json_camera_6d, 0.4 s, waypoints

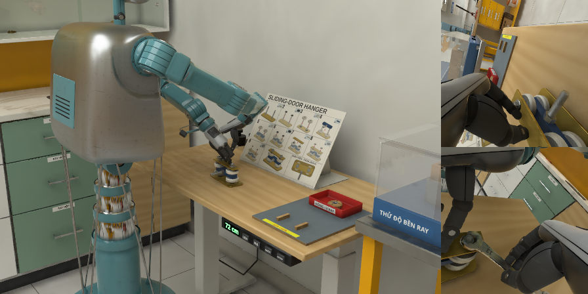R 28 14 2141, -3 96 26, -91 -13 38, 8, tips 14 35 124, 21 58 125, 4 58 125. L 26 49 2032, 41 78 48, -50 -25 83, 6, tips 13 -31 125, 16 -60 126, 7 -44 74. Base. Camera 749, 0 -95 -31
{"right": {"position": [0.028, 0.014, 2.141], "rotation": [-0.403, 0.226, -0.887, -0.914, -0.135, 0.382], "gripper": 0.008, "thumb": [0.014, 0.035, 0.124], "index": [0.021, 0.058, 0.125], "middle": [0.004, 0.058, 0.125]}, "left": {"position": [0.026, 0.049, 2.032], "rotation": [-0.763, 0.579, -0.286, -0.498, -0.245, 0.832], "gripper": 0.006, "thumb": [0.013, -0.031, 0.125], "index": [0.016, -0.060, 0.126], "middle": [0.007, -0.044, 0.074]}, "base": [0.000, 0.000, 0.000]}

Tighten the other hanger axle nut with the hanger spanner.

{"right": {"position": [0.051, 0.020, 2.128], "rotation": [-0.689, 0.165, -0.706, -0.723, -0.226, 0.653], "gripper": 0.000, "thumb": [0.015, 0.052, 0.118], "index": [0.020, 0.045, 0.120], "middle": [0.005, 0.053, 0.123]}, "left": {"position": [0.025, 0.066, 2.043], "rotation": [-0.771, 0.565, -0.293, -0.507, -0.267, 0.820], "gripper": 0.004, "thumb": [0.022, -0.037, 0.124], "index": [0.015, -0.069, 0.128], "middle": [0.007, -0.044, 0.074]}, "base": [0.000, 0.000, 0.000]}
